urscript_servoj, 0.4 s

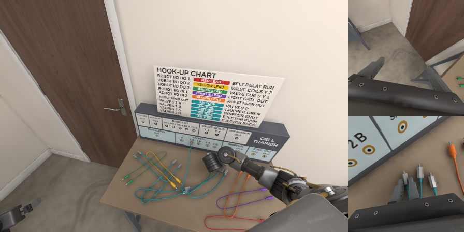R joints 15 39 -33 94 -57 -83 146, 460 -432 866, 29 -49 -82, -86 -51 0, 14. L joints 3 49 0 123 -66 -56 102, 492 431 1043, 68 10 -73, 15 -99 0, 110. Torso joints 921. Base. Head -22 40. Camera 129 -31 1626, 71 -28 -64, -37 -93 0
servoj([0.2611, 0.6759, -0.5715, 1.6492, -0.9895, -1.4472, 2.5508]) # right
rq_move(223) # right
servoj([0.0517, 0.8508, 0.0014, 2.1409, -1.1513, -0.9789, 1.7821]) # left
rq_move(0) # left
set_torso([0.921])
set_base([0.000, 0.000, 0.0000])
set_head([-0.3761, 0.6983])

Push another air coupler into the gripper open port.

servoj([0.0889, 0.4304, 0.0445, 1.8516, -1.2527, -1.6251, 2.1941]) # right
rq_move(255) # right
servoj([0.0511, 0.8523, 0.0023, 2.1421, -1.1525, -0.9777, 1.7845]) # left
